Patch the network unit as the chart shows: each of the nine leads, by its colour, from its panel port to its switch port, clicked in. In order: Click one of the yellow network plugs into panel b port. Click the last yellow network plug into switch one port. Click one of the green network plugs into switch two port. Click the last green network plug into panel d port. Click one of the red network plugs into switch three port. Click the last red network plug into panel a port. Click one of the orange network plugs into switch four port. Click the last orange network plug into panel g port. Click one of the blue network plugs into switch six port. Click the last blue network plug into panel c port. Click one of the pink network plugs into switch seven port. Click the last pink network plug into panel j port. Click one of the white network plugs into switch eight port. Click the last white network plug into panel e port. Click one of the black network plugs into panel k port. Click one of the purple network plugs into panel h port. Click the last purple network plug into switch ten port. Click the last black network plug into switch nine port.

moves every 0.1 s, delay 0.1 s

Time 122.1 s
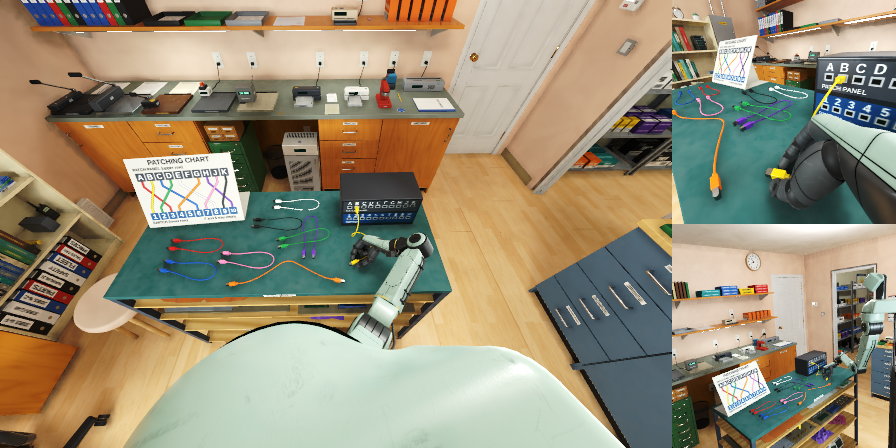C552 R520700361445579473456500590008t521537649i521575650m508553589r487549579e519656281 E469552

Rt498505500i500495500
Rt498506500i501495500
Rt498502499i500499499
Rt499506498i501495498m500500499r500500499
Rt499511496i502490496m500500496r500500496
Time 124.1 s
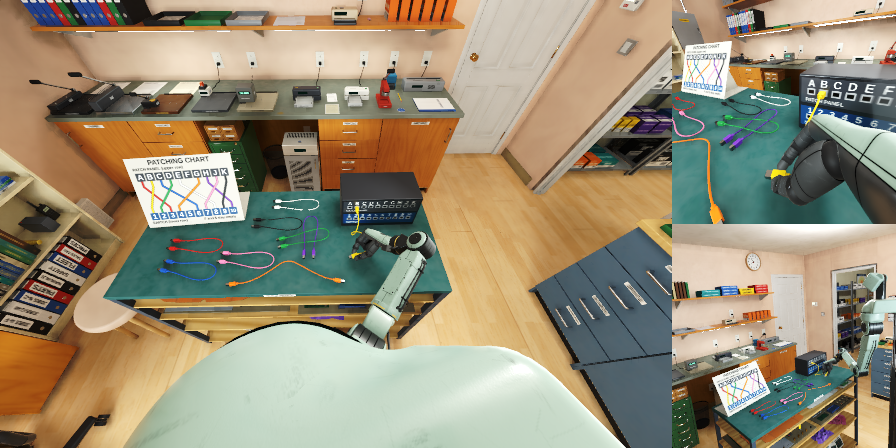C552 R519690363441579484478504598002t520541649i522570650m508554577r487551569e515660274 E469552

R499491503498518499500t502511497i502489497
R499491502498518499500t502512496i502488496r499501500
R498491502498518499500
R498491502499518499500
R498491501499518499500
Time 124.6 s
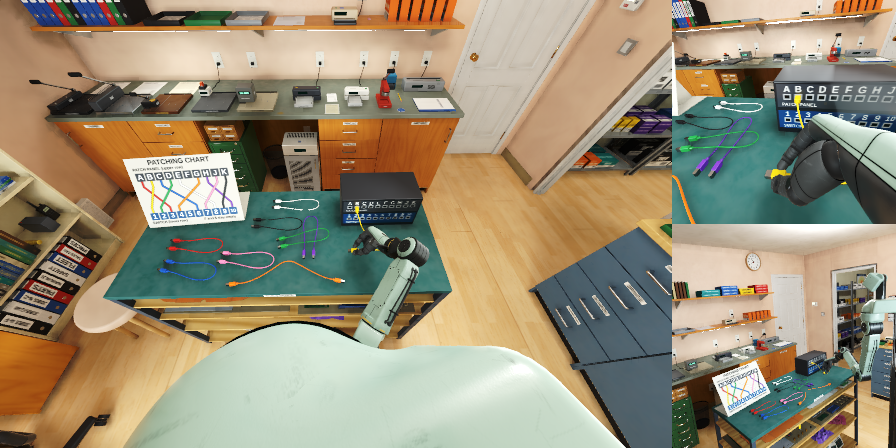C552 R519684365440580502513508599001t521541648i522569650m508554576r486552568e508664265 E469552

R498491501499518499500
R498491501499518499500
R498491501499518500500
R498491502499518500500
R499492502499518500500
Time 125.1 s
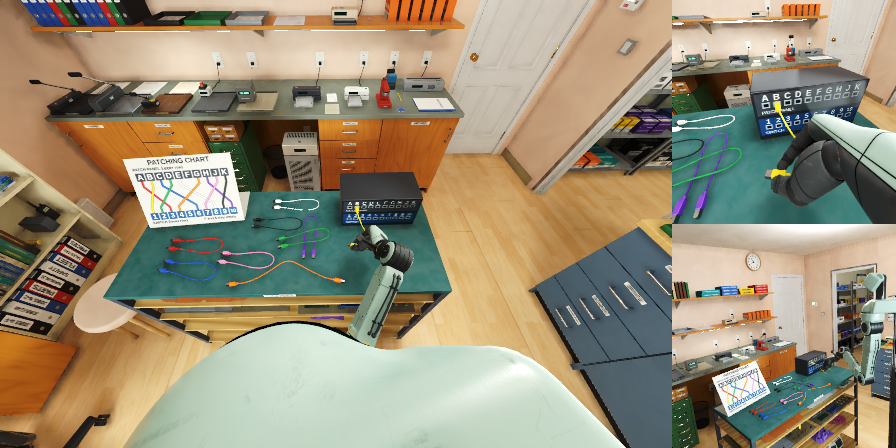C552 R518679367445581520547509588001t521541648i522569650m508554576r486552568e501666257 E469552

R499492502499518500500
R499492502499518500500
R499493501500518499500
R499493501500518499500
R498492501500518500500
